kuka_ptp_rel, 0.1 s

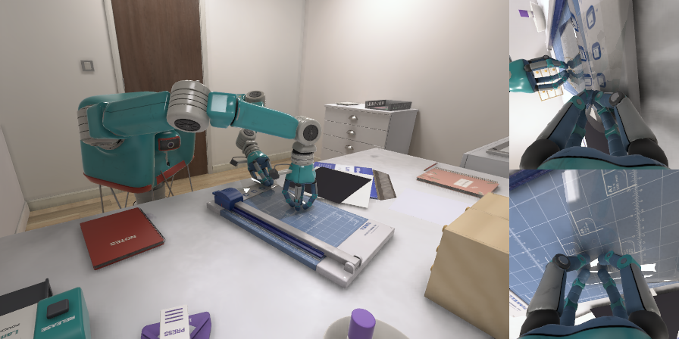R joints 109 36 -111 52 -56 74 125, 632 -200 33, 0 0 -100, 9 100 0, 20, tips 0 -17 123, 16 0 123, 0 17 123, -17 0 124. L joints 99 37 -96 108 -157 37 -51, 517 -72 35, 53 -66 -53, -78 -15 -61, 0, tips 0 4 122, 6 0 127, 0 -9 128, -5 0 123. Torso joints 253. Camera 656 -879 376, -21 92 -34, 97 23 1

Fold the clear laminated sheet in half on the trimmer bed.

R: PTP_REL {A1 -0.50, A2 -1.46, A3 0.37, A4 -3.54, A5 0.30, A6 1.32, A7 -1.60}
R: GRIP(21.0)
L: PTP_REL {A1 -0.01, A2 -0.01, A3 -0.01, A4 -0.05, A5 0.01, A6 -0.05, A7 -0.01}
